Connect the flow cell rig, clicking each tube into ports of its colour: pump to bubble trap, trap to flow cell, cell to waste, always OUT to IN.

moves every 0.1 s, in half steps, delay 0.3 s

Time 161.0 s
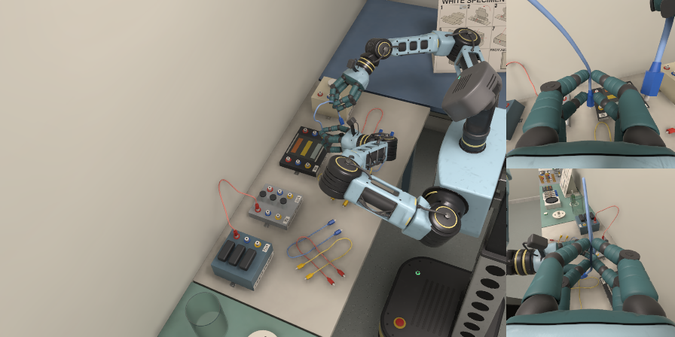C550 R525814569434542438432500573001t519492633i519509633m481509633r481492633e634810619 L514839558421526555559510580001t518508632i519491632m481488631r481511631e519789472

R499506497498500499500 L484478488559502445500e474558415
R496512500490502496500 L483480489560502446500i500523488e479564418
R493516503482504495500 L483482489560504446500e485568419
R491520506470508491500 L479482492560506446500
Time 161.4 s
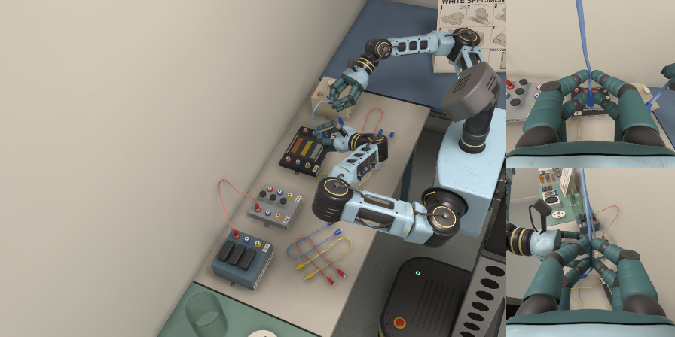C550 R525814569434542438432500573001t519492633i519509633m481509633r481492633e634810619 L512835557430531564557470577001t518508632i519491632m481488631r481511631e513793457

R492524509461510487500 L479482492562508447500
R491530511449516484500 L477482495560512451500
R490536512441520481500 L472480499558518457500
R490542512437526484500 L465474503554528471500
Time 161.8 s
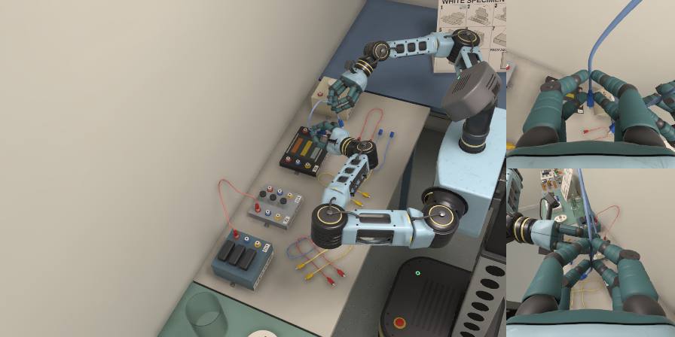C550 R524817570434538435433509574001t519492633i519509633m481509633r481492633e634811619 L509831556442527577538426555001t518508632i519491632m481488631r481511631e510804444

R490546512439532487500 L461470506544534490500
R490548508453538496500 L461464506529540518500
R492546505473542504500 L463460505513540544500
R497538501497540512500 L472458503501536562500
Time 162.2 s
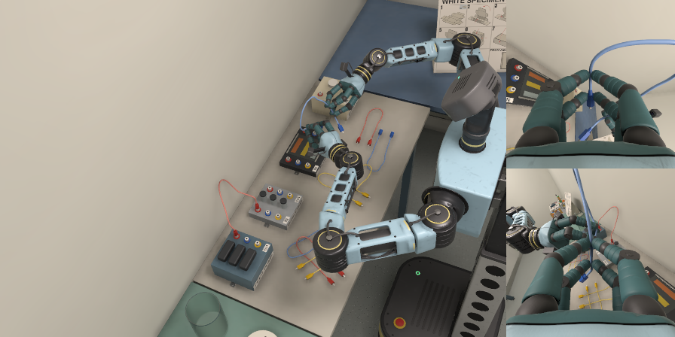C550 R522822572430523433443539572001t519492633i519509633m481509633r481492633e636816619 L504827556456512589519404522001t518508632i519491632m481488631r481511631e511815433

R499532497515538517500 L478458500491530573500
R502526494528534520500 L492458497488526575500
R501524491534530522500 L502458494485524576500
R500522488539528525500 L509460489484524577500
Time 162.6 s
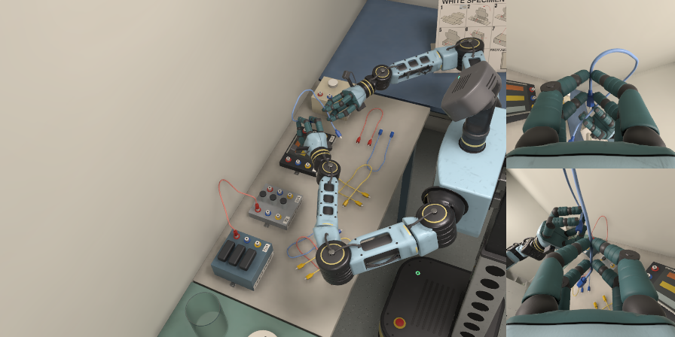C550 R520830573416510447459554574001t519492633i519509633m481509633r481492633e641820618 L498820558477495597539408505001t518508632i519491632m481488631r481511631e513819428

R501522487540528526500 L515464488482522576500
R501524484540528526500e486534496 L520468487480522575500
R501524484539526525500e483542494 L525470487480522575500
R500526481537526524500 L530472486476524575500
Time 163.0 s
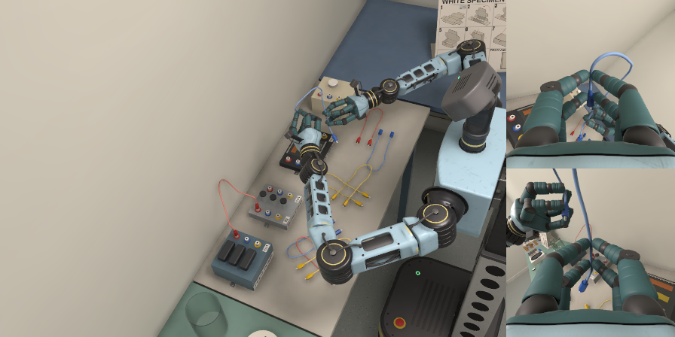C550 R519834573407507465469534589001t519492633i519509633m481509633r481492633e643822617 L498813557493497600575434503001t518508632i519491632m481488631r481511631e513815426

R498526480534528522500 L534470484474524574500
R498530473528530520500 L541470481466524568500
R497532465520528513500 L546468477459522557500
R496532457507516497500 L547464471457512530500
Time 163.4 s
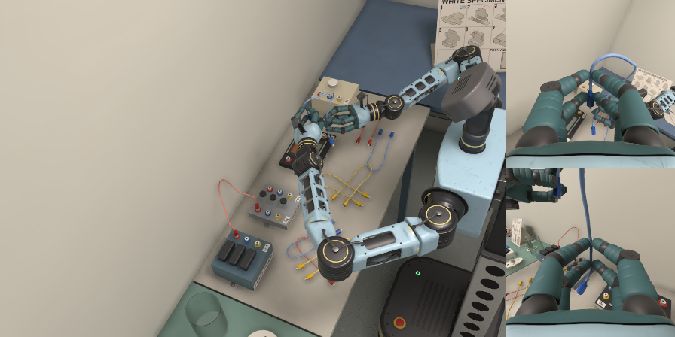C550 R519838571402499481481509598001t519492633i519509633m481509633r481493633e640828616 L502809555505509599596473497001t518508632i519491632m481488631r481511631e513808425

R496530455494504484500e456504498 L545464467463502502500
R497522460490498482500e462488504 L538470470475496491500
R498516470 L527478477
L516488486
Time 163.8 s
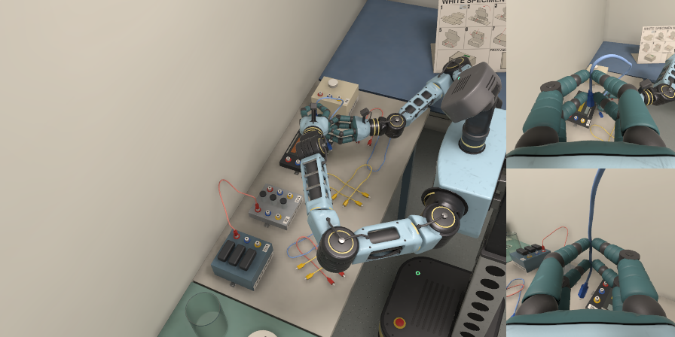C550 R518844566400493495496495600001t519492633i519509633m481509633r481493633e634837613 L509804552511532594599505487001t518508632i519491632m481488631r481511631e514796425

L509494494
hold
hold
hold
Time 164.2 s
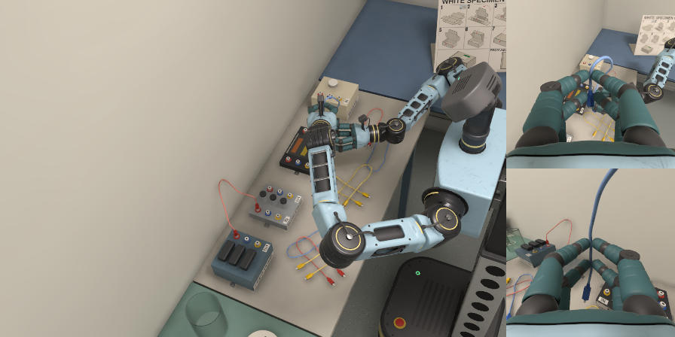C550 R517847560400500495495500600001t519492633i519509633m481509633r481492633e629836614 L514800548511542590599500488001t518508632i519491632m481488631r481511631e517789423

hold
hold
hold
hold
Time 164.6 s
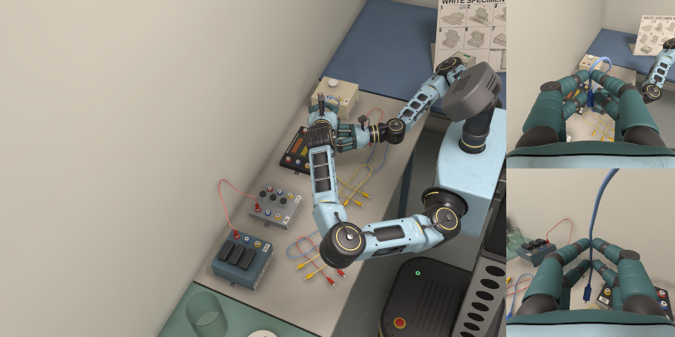C550 R517847560400500495495500600001t519492633i519509633m481509633r481492633e629836614 L514800547511542590599500488001t518508632i519491632m481488631r481511631e517789423

Rt500512494i500482491m500482491r500518491
R503498499t500502497i500494495m500493495r500506495
Rt500491498i500507498m500507497r500492497
Rt500487499i500512499m500511498r500487498
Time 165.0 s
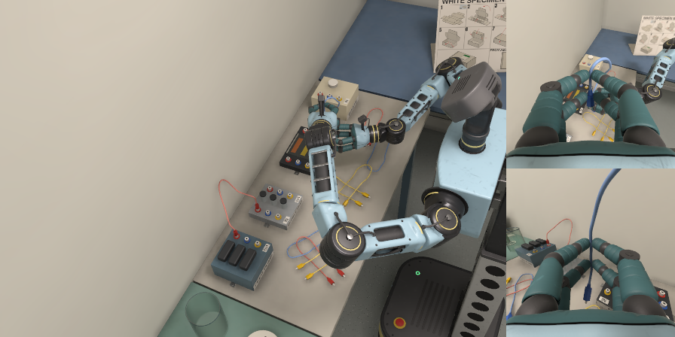C550 R517847560400500495495500600001t519492633i519509633m481509633r481492633e629836614 L514800547511542590599500488001t518508632i519491632m481488631r481511631e517789423

Rt500487500i500513500m500513499r500486499
Rt500494500i500507500m500508500r500491500
Rm500503500r500497500
hold
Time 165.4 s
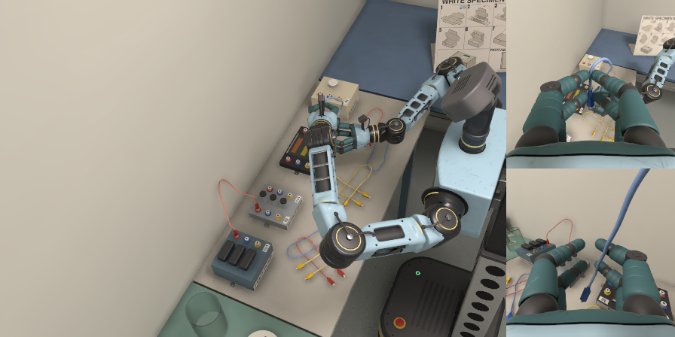C550 R517847560400500495495500600013t519485631i519514631m481514631r481487631e629836614 L514800547511542590599500488001t518508632i519491632m481488631r481511631e517789423

R512498500t500489500i500512500m500511500r500489500
R531498500
R556498502
R581500504i500504500
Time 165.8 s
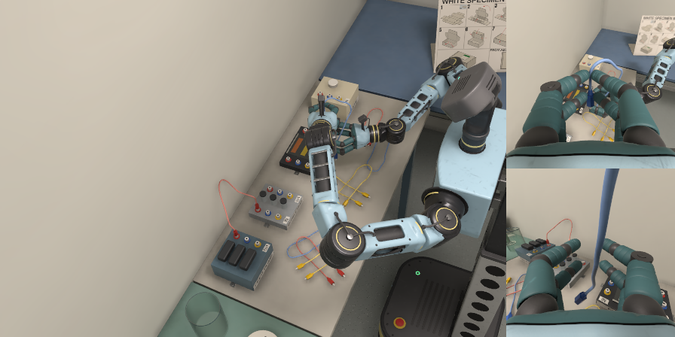C550 R517847560400500495495500600027t519478631i519521631m481522631r481479631e629836614 L514800547511542590599500488001t518508632i519491632m481488631r481511631e517789423

R589500505
R572502503
R542502501
hold
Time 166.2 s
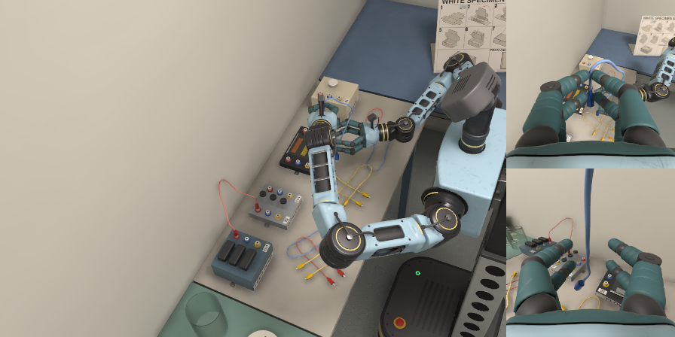C550 R525847561400501495495500600048t519468631i519532631m481532631r481469631e635833615 L514800547511542590599499488001t518508632i519491632m481488631r481511631e517789423

hold
hold
hold
hold
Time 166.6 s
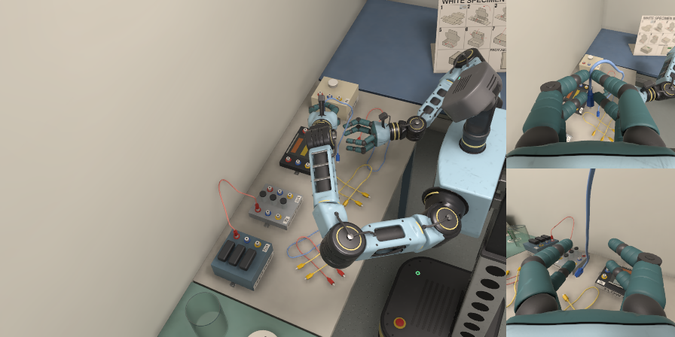C550 R534847562400500495495500600048t519468631i519532631m481532631r481468631e643829615 L514800547511542590599500488001t518508632i519491632m481488631r481511631e517789423

hold
hold
hold
hold
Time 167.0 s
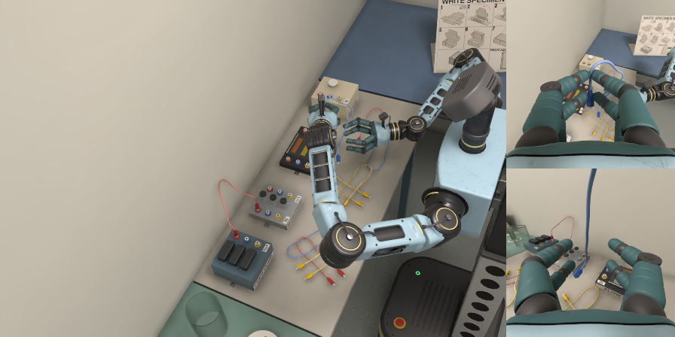C550 R534847562400500495495500600048t519468631i519532631m481532631r481468631e643829615 L514800547511542590599500488001t518508632i519491632m481488631r481511631e517789423

hold
hold
hold
hold
